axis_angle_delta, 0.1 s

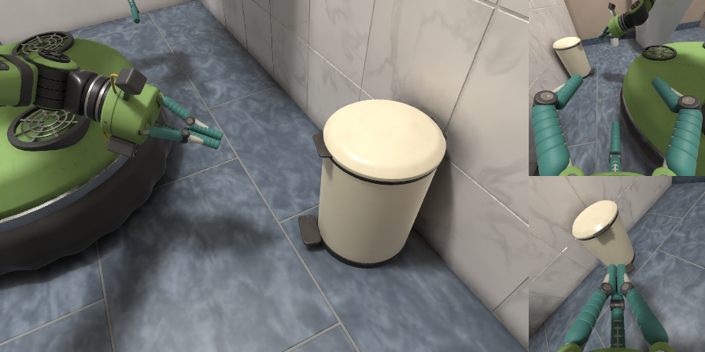R 324 -385 271, 76 -51 -41, -51 -85 12, 2. L 300 99 319, -12 -97 -22, -93 3 36, 102. Camera 247 -774 609, 24 63 -74, 90 -43 -7

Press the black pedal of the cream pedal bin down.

right position: 4.1 -2.1 -2.7; rotation: -0.39 0.83 0.41 11.1; gripper: 0.0
left position: 0.0 0.0 0.0
